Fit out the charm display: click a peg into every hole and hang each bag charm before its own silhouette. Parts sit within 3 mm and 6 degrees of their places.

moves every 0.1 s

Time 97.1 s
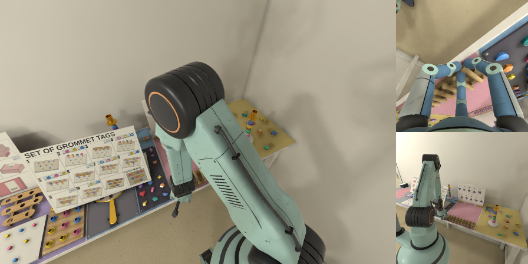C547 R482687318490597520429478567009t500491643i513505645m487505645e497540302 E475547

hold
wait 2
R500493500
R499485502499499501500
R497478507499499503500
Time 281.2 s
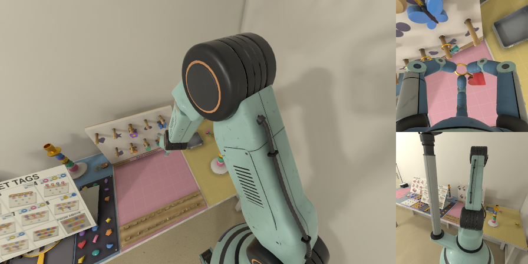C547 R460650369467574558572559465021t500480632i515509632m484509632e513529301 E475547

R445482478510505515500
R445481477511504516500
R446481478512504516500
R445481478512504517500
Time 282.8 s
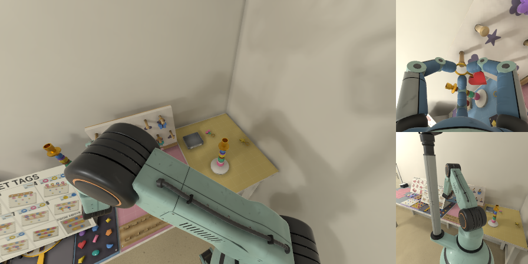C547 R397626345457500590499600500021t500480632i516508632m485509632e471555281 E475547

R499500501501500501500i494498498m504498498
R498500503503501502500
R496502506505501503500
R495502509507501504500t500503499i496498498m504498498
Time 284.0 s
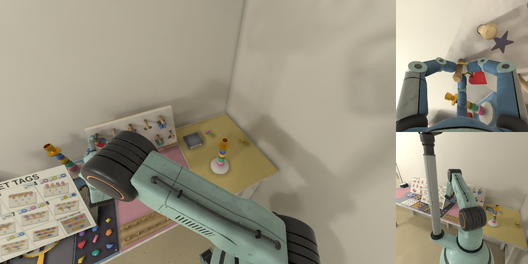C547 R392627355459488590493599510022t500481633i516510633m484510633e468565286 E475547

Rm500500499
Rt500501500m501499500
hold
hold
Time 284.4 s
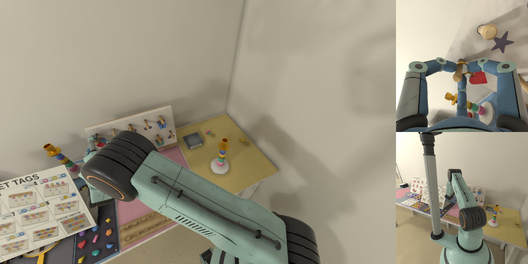C547 R392627355459488590493599510021t500481633i516509633m484509633e468565286 E475547

Rt500501499
hold
Rt500498499i502501500m497502500
Rt500493500i505503500m494504500
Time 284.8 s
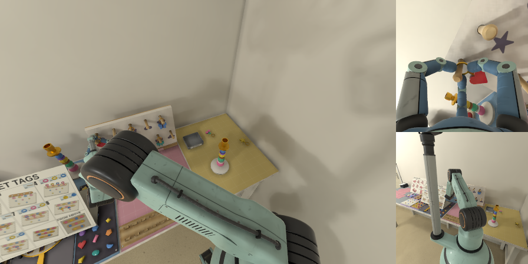C547 R392627355459488590493599510023t500480633i517510633m483510633e468565286 E475547

Rt500492500i505503500
Rt500495500
Rt500499500
hold
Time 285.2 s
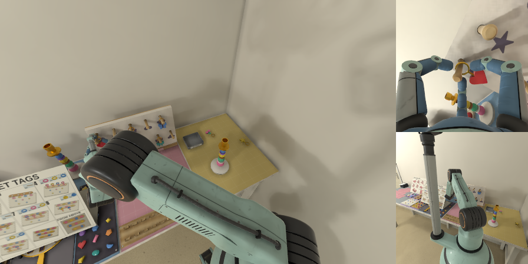C547 R392627355459488590493599510034t500474633i521512633m479513633e468565286 E475547

hold
hold
hold
hold
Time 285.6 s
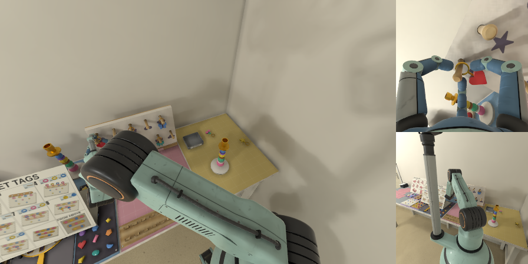C547 R392627355459488590493599510034t500475633i521512633m479513633e468565286 E475547

hold
hold
hold
hold
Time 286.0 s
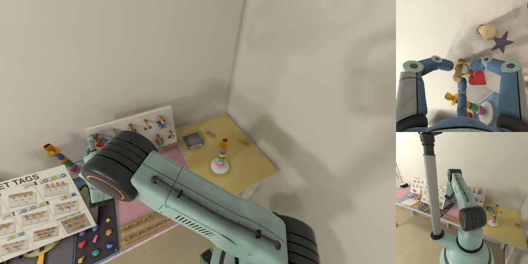C547 R392627355459488590493599510034t500475633i521512633m479513633e468565286 E475547

hold
hold
hold
hold
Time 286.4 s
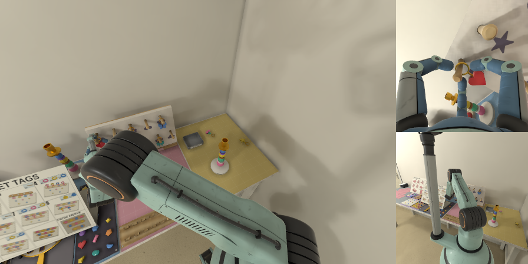C547 R392627355459488590493599510034t500475633i521512633m479513633e468565286 E475547

hold
hold
R500500499498500499500
R501499498496500497500t500506500i495497500m505497500
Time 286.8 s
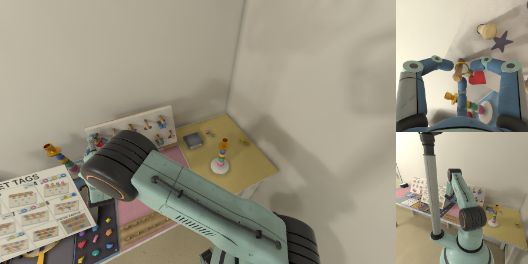C547 R392628355459490591494600508033t500475633i521512633m479513633e468565286 E475547

R502498496494499496500
R502498495493499496500
R501498497495500497500t500504500i496498500m504498500
R499498500t500500499i498499498m502498498
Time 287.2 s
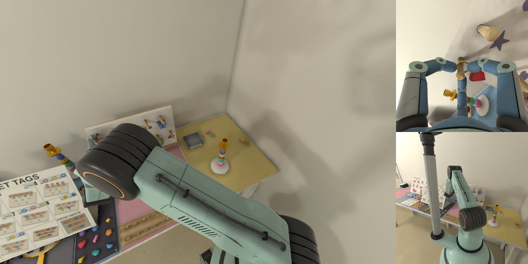C547 R392627353458499591499600500021t500482633i516509633m484510633e470559285 E475547

R499499501499500499500t500502498i495497497m505497497
Rt500500499i498499499m502499499
Rt500502499i496498499m503498499
R500500500t500499501i502501501m498501501
Rt500501500i499499500m501499500
Rt500500501i502501501m498501501
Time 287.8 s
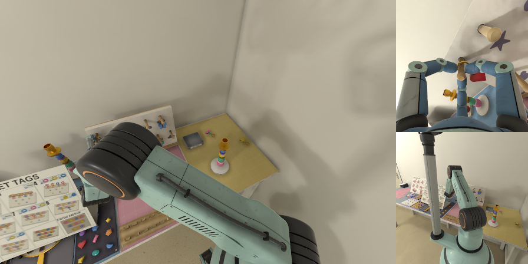C547 R392627354458500591500600500016t500482632i513508631m487508631e471558285 E475547

R499500502t500501501
R499500503i502501501
R499500503
R498500503
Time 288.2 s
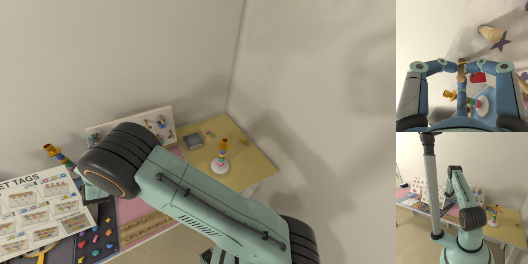C547 R392627355458500591500600500017t500483633i514508632m486508632e471559285 E475547

hold
hold
hold
hold
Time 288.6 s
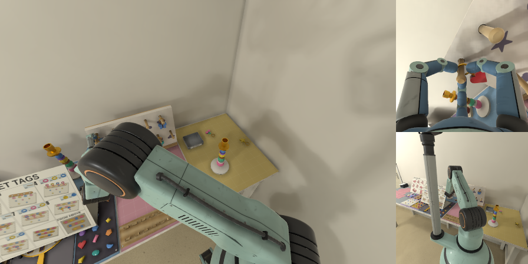C547 R391627355458500591500600500018t500483633i515508632m485508632e471559286 E475547

R501499499
R501500498t500494500i505503501m495503501
R501500497t500492500i507504501m493504501
R501500497i506504500
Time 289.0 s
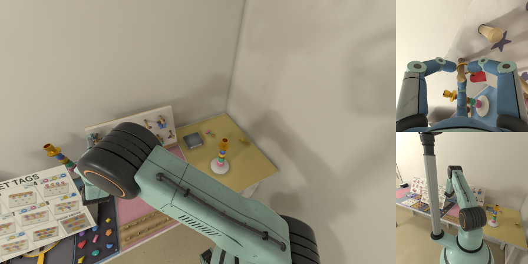C547 R392627354458500591500600500026t500478633i518510633m482510633e471559285 E475547

R501500497
R501500498
R501500499
hold
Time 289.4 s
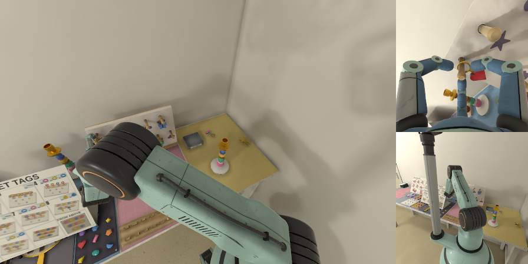C547 R392627353458500591500600500034t500475633i521513633m479512633e471558285 E475547

hold
R503500494
R506500487
R509500481
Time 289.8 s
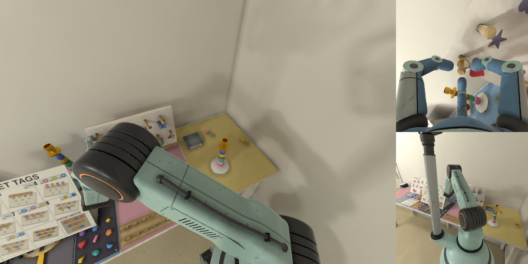C547 R394627350458500591500600500034t500475633i521513633m479512633e471557283 E475547

R511500479500499499500
R511500487498496494500
R513502498495494487500
R525505507493492480500
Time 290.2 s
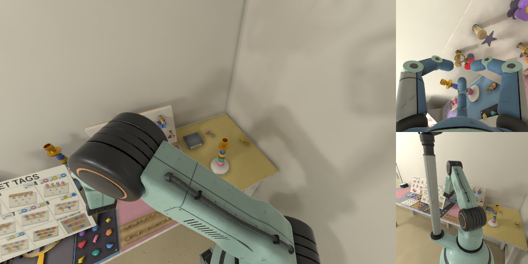C547 R400628345452511587514599495034t500475633i521513633m479512633e475550282 E475547

R537509511492491476500
R547512515491491475500
R553514519491491474500
R556516521491492475500
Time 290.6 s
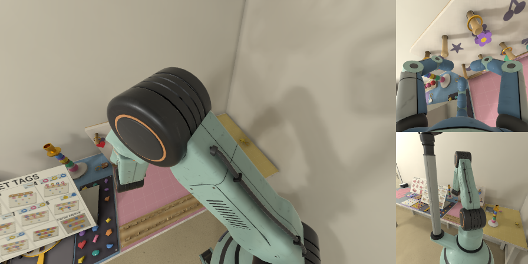C547 R421634352450540577551586489034t500475633i521513633m479512633e491536288 E475547

R555516522491493477500
R554516524492493479500
R553516525492493480500
R552516527492493481500
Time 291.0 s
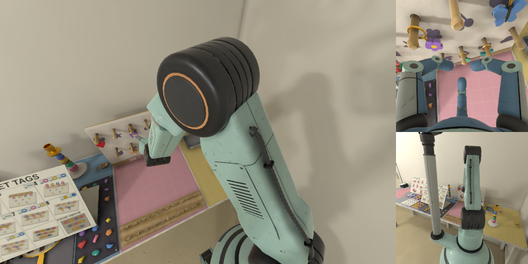C547 R445642363458563566576564487034t500475633i521513633m479512633e506529294 E475547

R551517529492493482500
R551518530492493483500
R550517531492493484500
R549517532492492485500
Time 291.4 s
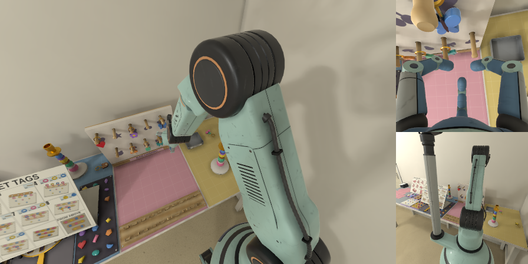C547 R467650376469579553591541491034t500475633i521513633m479512633e515529302 E475547

R550518533492491486500
R549519533492491487500
R549520533492490488500
R550521534491489488500
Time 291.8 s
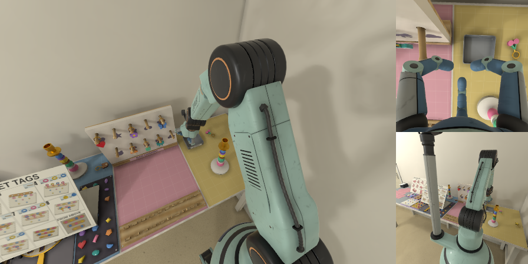C547 R488659390479590538597523501034t500475633i521513633m479512633e522534314 E475547

R550521534491489489500
R549521534492488489500
R547521535492487489500
R545522535491486490500
